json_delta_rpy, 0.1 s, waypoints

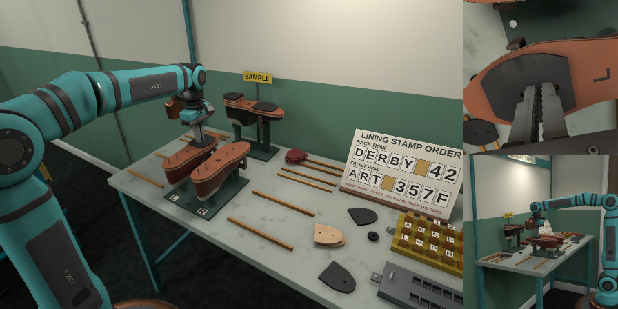R 619 -55 165, 0 0 -100, -97 25 0, 6. Camera -123 -499 611, 78 34 -52, 36 -93 -7

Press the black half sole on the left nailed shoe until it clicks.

{"arm": {"position": {"x": 0.0, "y": -0.3, "z": -10.7}, "rotation": {"roll": 0.2, "pitch": 0.2, "yaw": 0.0}, "grip": 0.07}}
